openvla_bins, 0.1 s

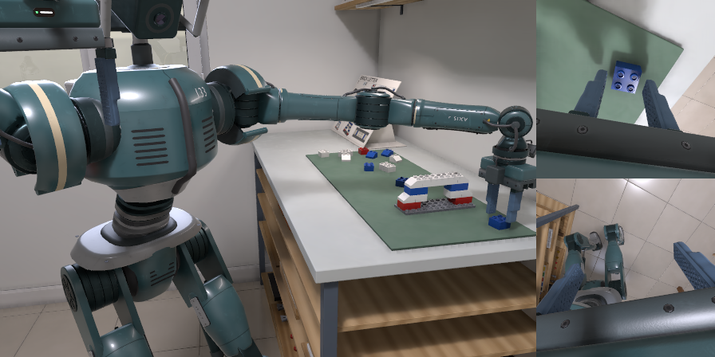R -222 -59 438, 4 95 31, -69 25 -68, 110. L 530 77 948, 3 95 31, 32 29 -90, 45. Base. Camera 1266, -4 -95 -31

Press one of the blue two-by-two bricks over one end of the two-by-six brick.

128 128 128 128 128 128 255 128 132 129 128 128 128 104 128 128 128
